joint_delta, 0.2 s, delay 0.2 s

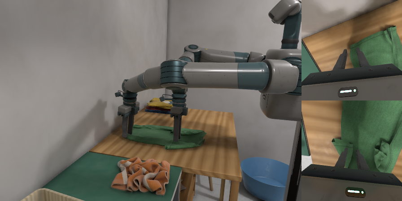R joints 99 4 -115 100 -85 60 -84, 516 89 795, 0 7 -100, -5 -100 -7, 34. L joints 92 17 -111 63 -81 65 -147, 776 116 795, 11 -7 -99, -21 -98 4, 38. Torso joints 632. Base. Camera 333 1152 1254, 28 -93 -24, -96 -30 1

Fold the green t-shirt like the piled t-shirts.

R492493485488495485496500 L488497497492495490497500 T502 B500500500
